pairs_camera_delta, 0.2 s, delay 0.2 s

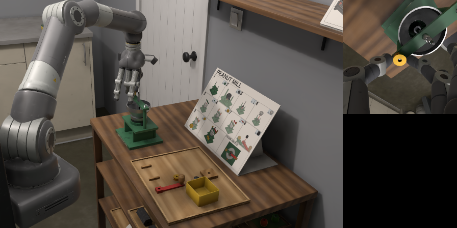R -160 -102 1659, -4 90 43, -32 40 -86, 26, tips 0 -26 176, 30 95 176, 0 24 178, -30 94 176. Camera 855, 4 -89 -45

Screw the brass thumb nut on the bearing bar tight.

position x=+0 y=+0 z=-1 rotation rx=+0.1 ry=-1.4 rz=-0.7 grip=+6 thumb thumb_x=+0 thumb_y=-2 thumb_z=-1 index index_x=+0 index_y=+20 index_z=-12 middle middle_x=+0 middle_y=+2 middle_z=+0 ring ring_x=+0 ring_y=+20 ring_z=-11
